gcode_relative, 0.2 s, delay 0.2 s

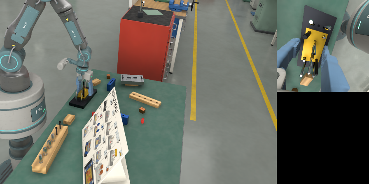R 342 154 51, -13 0 -99, -99 4 13, 64. Base. Camera 906 -1093 924, -14 83 -53, 97 23 11

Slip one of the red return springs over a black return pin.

G91 G1 X15.6 Y-4.0 Z35.7 A0.2 B-0.8 C-2.4 S63.6
